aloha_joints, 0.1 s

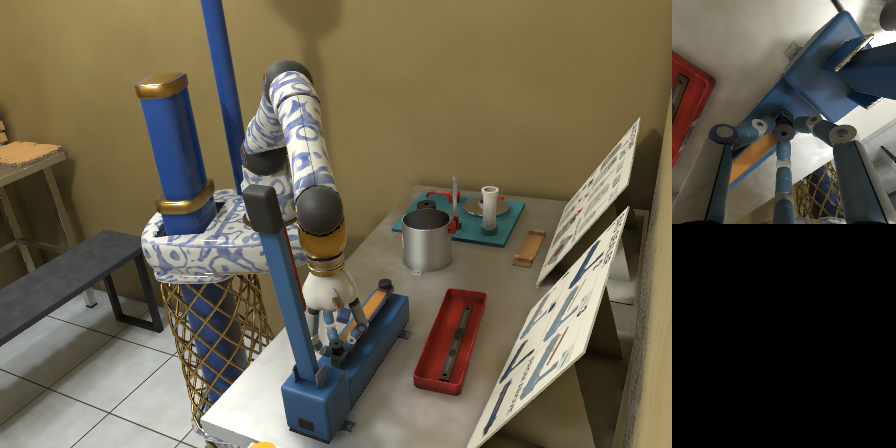R joints 56 45 -15 75 12 61 114, 299 -509 907, 1 0 -100, -99 11 -1, 25, tips 0 -20 147, 17 11 146, -18 10 147. Torso joints 512. Base. Camera 476 -1286 1533, -18 88 -45, 98 15 -10
[0.976, 0.790, -0.263, 1.313, 0.217, 1.059, 1.982, 0.17, 0.000, -0.020, 0.147, 0.017, 0.011, 0.146, -0.018, 0.010, 0.147, 0.512, 0.000, 0.000, 0.000]

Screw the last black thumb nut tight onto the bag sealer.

[1.035, 0.778, -0.163, 1.319, 0.132, 1.044, 1.542, 0.21, 0.000, -0.023, 0.147, 0.021, 0.012, 0.146, -0.021, 0.012, 0.147, 0.512, 0.000, 0.000, 0.000]
